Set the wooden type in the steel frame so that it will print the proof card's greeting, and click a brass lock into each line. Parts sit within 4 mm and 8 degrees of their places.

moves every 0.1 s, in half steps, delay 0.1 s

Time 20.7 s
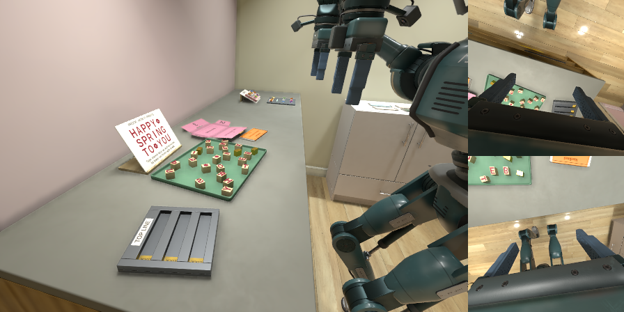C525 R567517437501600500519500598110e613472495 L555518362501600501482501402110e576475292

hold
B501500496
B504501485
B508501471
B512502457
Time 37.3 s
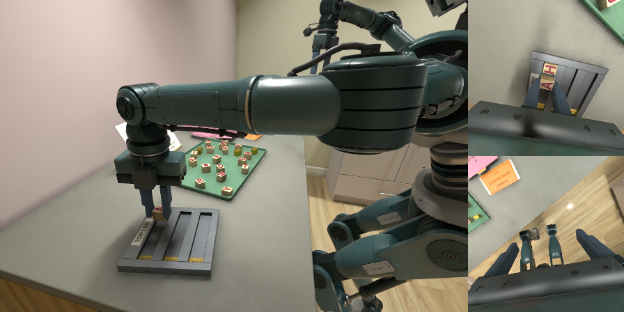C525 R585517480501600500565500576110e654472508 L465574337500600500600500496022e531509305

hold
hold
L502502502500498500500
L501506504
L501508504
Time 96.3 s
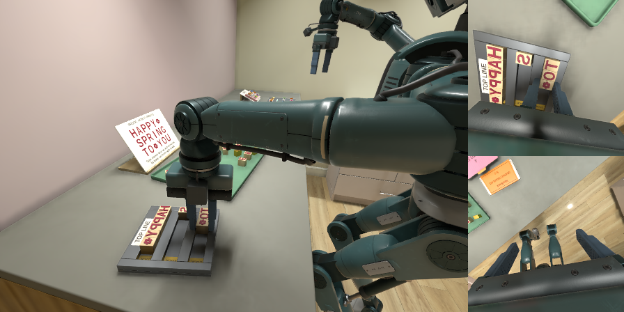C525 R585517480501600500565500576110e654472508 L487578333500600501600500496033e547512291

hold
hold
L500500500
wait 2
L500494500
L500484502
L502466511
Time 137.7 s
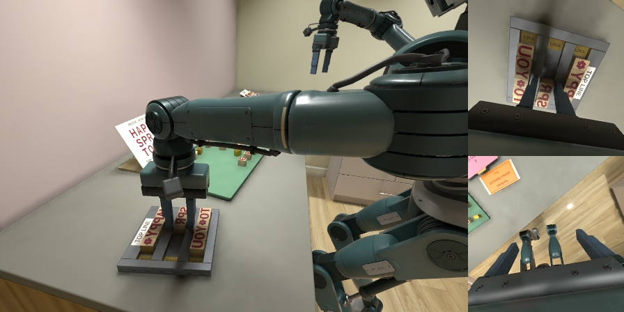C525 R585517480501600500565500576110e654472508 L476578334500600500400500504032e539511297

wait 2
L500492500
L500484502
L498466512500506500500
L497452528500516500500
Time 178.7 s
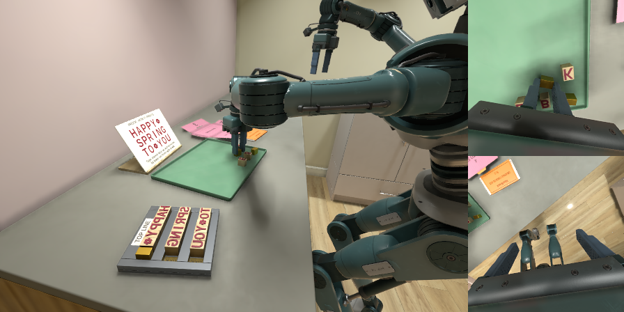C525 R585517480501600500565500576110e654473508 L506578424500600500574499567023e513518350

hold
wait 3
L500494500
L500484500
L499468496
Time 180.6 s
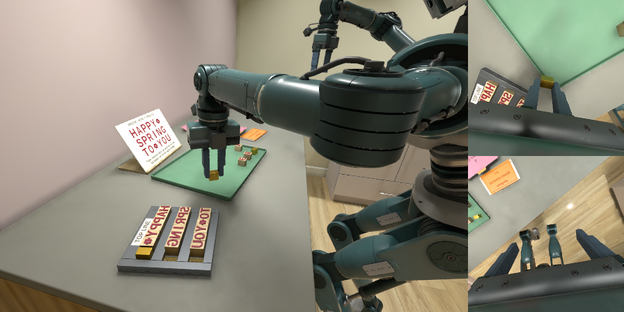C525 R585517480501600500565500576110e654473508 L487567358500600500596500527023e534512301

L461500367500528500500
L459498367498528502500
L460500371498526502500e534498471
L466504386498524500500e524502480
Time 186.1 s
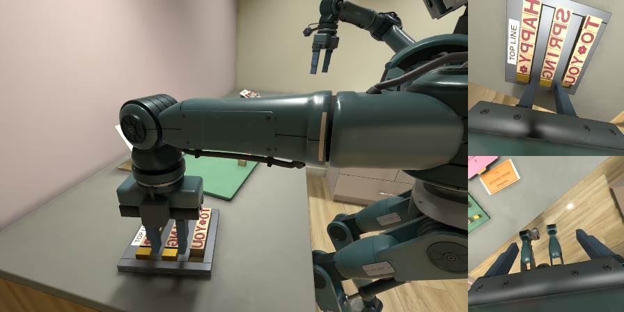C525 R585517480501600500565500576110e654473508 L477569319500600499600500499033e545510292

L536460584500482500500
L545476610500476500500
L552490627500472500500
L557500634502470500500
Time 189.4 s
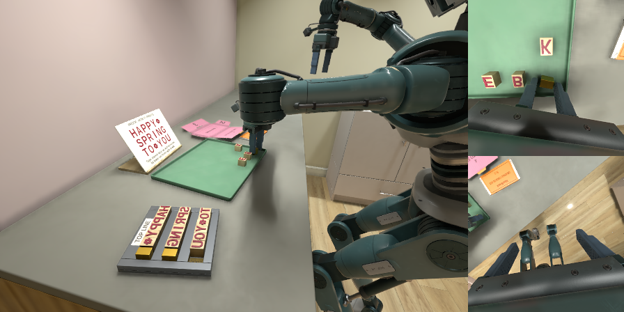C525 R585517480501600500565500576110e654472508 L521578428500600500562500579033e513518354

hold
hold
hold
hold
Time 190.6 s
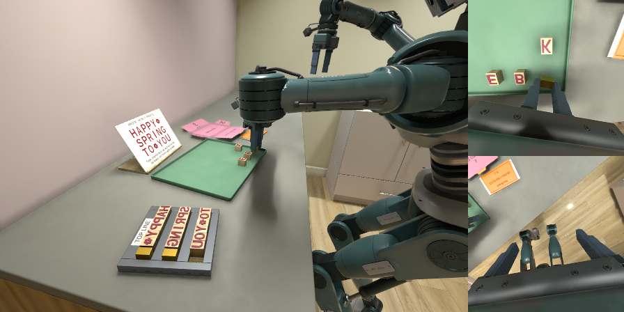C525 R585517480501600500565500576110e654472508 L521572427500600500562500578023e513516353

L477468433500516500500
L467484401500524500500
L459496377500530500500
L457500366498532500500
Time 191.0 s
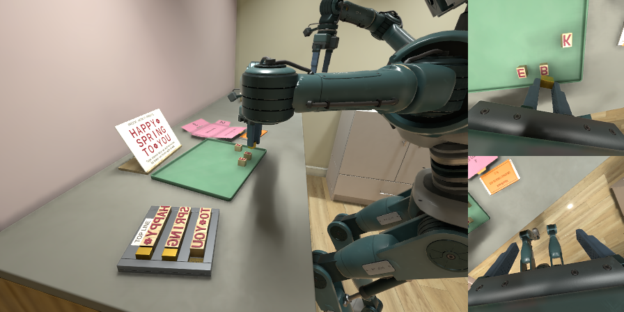C525 R585517480501600500565500576110e654472508 L515567410500600501572500569023e516513332

L454500360498534500500
L454500360498534500500
L454500358498534502500
L454500358498534502500
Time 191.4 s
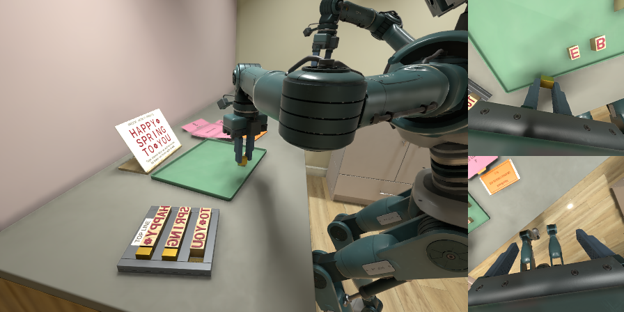C525 R585517480501600500565500576110e654472508 L506567380500600500587500549023e530511306

L454500360498534500500
L454498360498534500500
L454500360500534500500e566494447
L454500360500534500500e556500457
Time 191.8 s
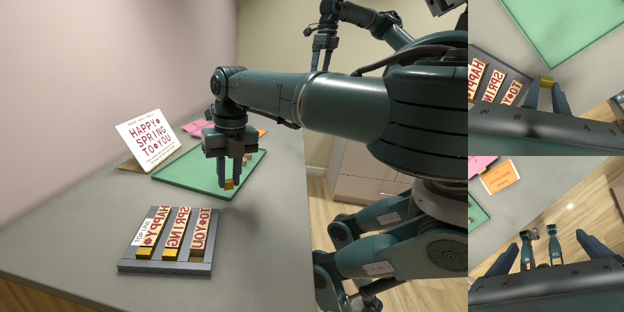C525 R585517480501600500565500576110e654472508 L496567348500600500597500525023e547509291

L457500366498534500500
L462502383498530502500
L469508403498524502500
L479518437498516500500
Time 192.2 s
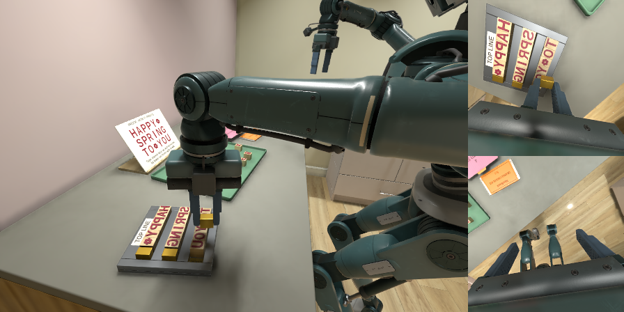C525 R585517480501600500565500576110e654472508 L488568320500600500600500503023e554508286

L488528467500510500500
L496526491
L500516500
hold
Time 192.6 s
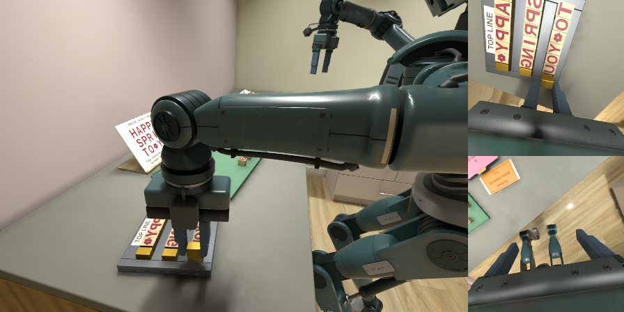C525 R585517480501600500565500576110e654472508 L486573314500600500600500497023e554508286

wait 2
L500500500
hold
L499502504
L499506508498500500500
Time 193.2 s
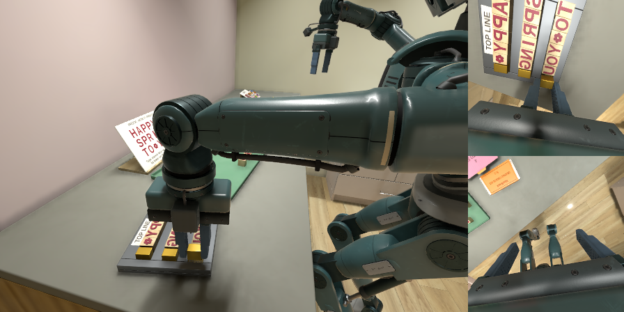C525 R585517480501600500565500576110e654472508 L486573314500600500600500497023e554508286

L499508506
L500508502
L500508500
L500508500
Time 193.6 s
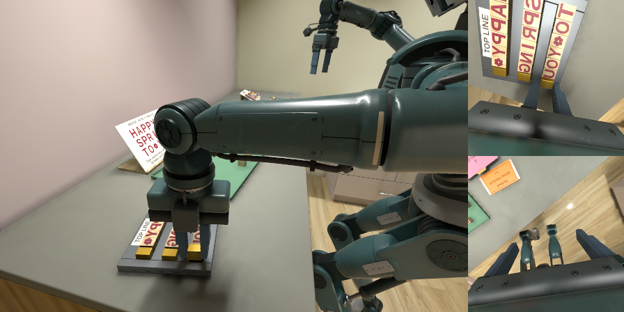C525 R585517480501600500565500576110e654472508 L486575315500600499600500497023e553508287

L500508500
L500510498
hold
L500504500
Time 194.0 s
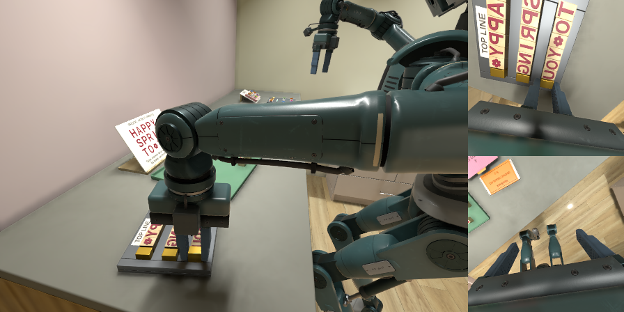C525 R585517480501600500565500576110e654472508 L486577315500600499600500497023e553508287

hold
hold
L500510500
L500520500
L500524502
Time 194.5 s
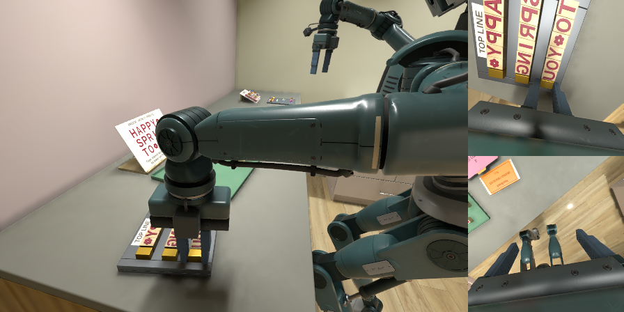C525 R585517480500600500565500576110e654472508 L486578315500600499600500497023e553508287

L500530502e498508500
hold
hold
hold
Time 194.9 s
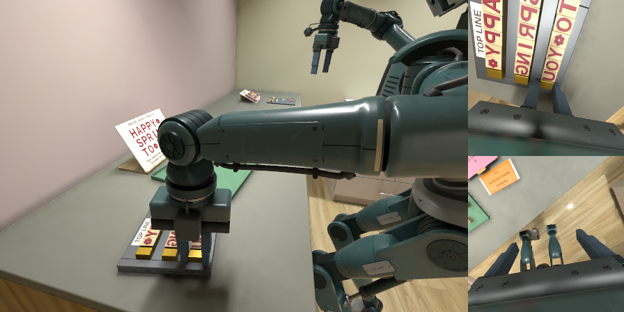C525 R586517480500600500565500576110e654472508 L486578315500600500600500497023e553509287

L500516502
L500508500
L500502502
L500498502
L498496502
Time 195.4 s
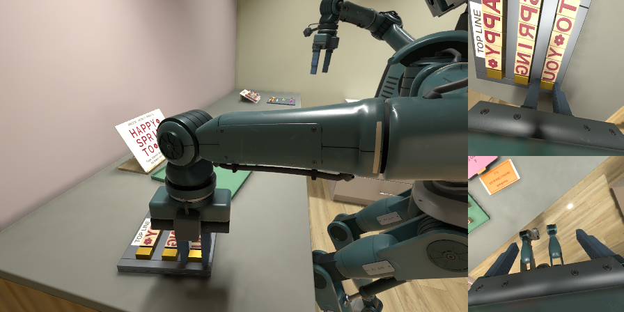C525 R585517480501600500565500576110e654472508 L486578315500600500600500497023e553509287

hold
hold
L500498502500500500510
hold
L500500500
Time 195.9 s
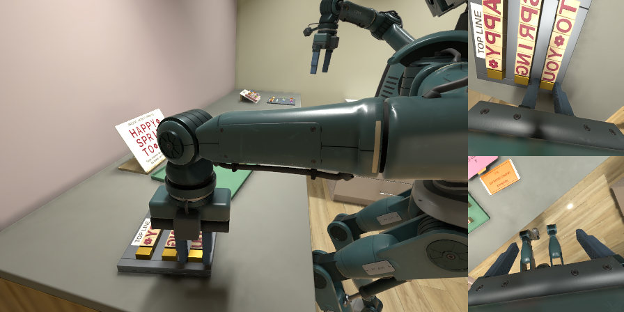C525 R585517480501600500565500576110e654472508 L486578315500600500600500497033e553509287

hold
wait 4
L500496500
L500486500
L500464500
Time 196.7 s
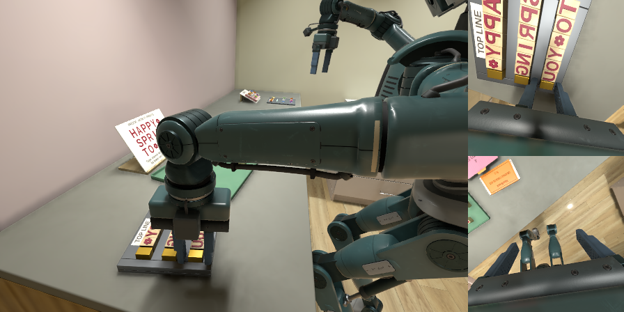C525 R585517480501600500565500576110e654472508 L486577315500600499600500497033e553509287

L498444502
L493424507
L485412516500500500540
L477418526500500500540
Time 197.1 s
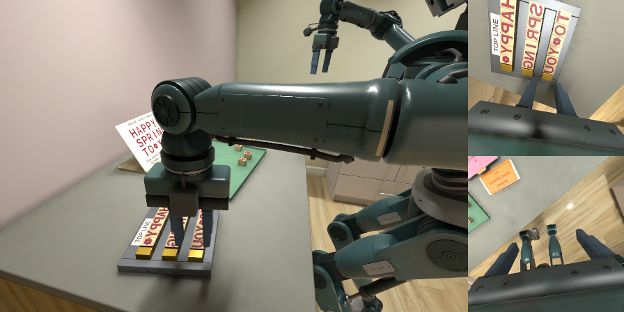C525 R585517480501600500565500576110e654472508 L484561317500600500600500497034e552508287

L471430535500500500540
L469454535500500500540
L474476530500500500540
L484492520500500500540
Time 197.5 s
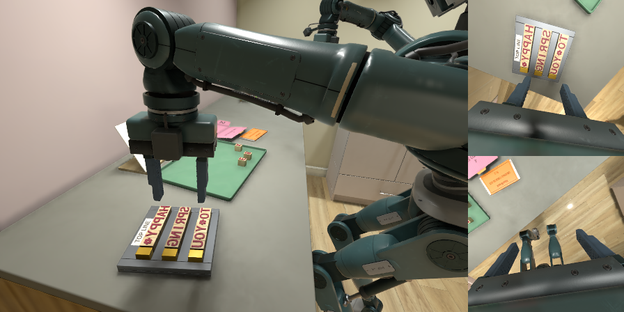C525 R585517480501600500565500576110e654472508 L478550324500600500600500496070e544509292

L492498509500500500540
L495500503
hold
hold
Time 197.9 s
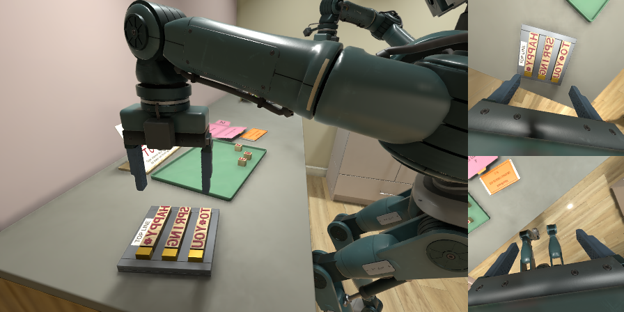C525 R585517480501600500565500576110e654472508 L477550325500600500600500496102e543509294

hold
hold
hold
hold
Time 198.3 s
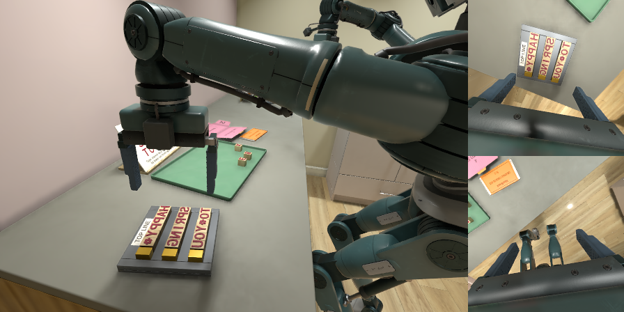C525 R585517480501600500565500576110e654472508 L477550325500600500600500496110e543509293

hold
hold
hold
hold
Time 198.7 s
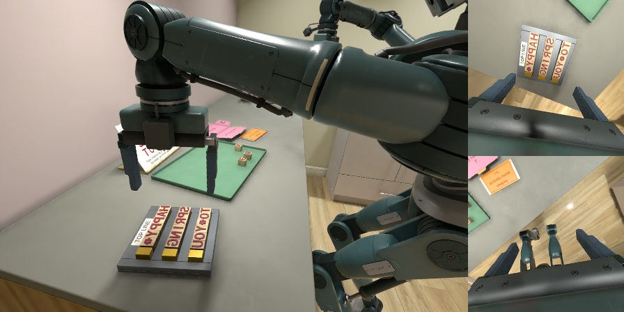C525 R585517480501600500565500576110e654472508 L477550325500600500600500496110e543509293

hold
hold
hold
hold
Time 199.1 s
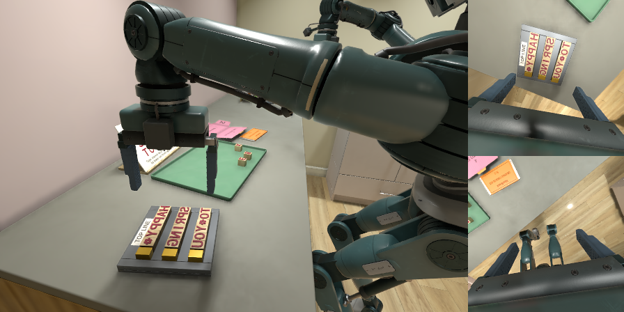C525 R585517480501600500565500576110e654472508 L477550325500600500600500496110e543509293

done
